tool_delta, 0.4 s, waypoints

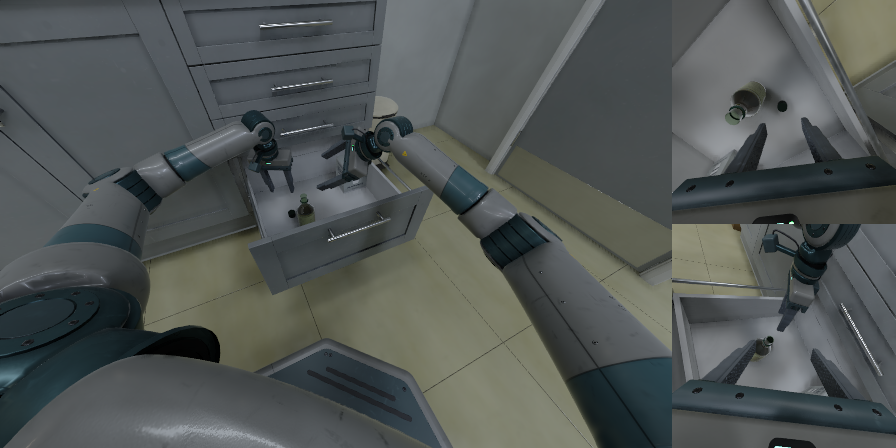R -37 430 590, -65 66 37, 11 -40 91, 102. L -200 549 648, 4 98 19, -100 3 7, 64. Camera 721, 0 76 65, 100 0 0

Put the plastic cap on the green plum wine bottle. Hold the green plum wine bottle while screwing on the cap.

R497481550503491543500 L493488558495514445500
